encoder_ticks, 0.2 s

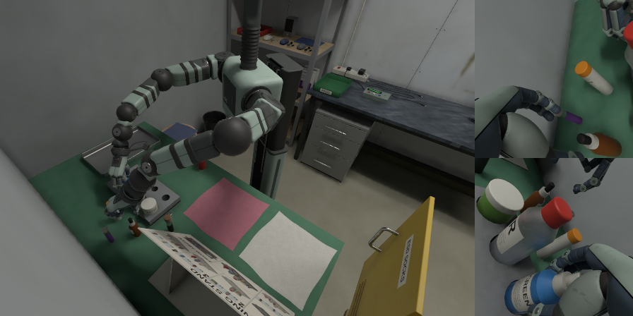R joints 88 -1 78 51 42 -7 -93, 599 95 83, 2 -1 -100, 51 86 0, 34, tips 12 15 104, 20 63 105, 4 61 105, -9 36 47. L joints 121 45 36 93 26 0 -56, 592 285 134, 0 1 -100, -97 26 0, 52, tips 13 -8 104, 20 -72 105, 5 -72 105, -8 -34 55. Torso joints 744. Base. Camera 435 806 801, -30 -67 -68, -93 37 4
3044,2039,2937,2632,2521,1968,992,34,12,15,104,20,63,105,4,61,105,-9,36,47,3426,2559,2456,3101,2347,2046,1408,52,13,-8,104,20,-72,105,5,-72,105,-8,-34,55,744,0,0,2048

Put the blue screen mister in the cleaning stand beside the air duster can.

3044,2039,2937,2631,2521,1968,992,20,13,26,102,19,56,104,5,55,103,-9,36,46,3426,2559,2456,3101,2347,2045,1408,51,13,-7,105,20,-72,105,5,-72,105,-8,-34,55,744,0,0,2048
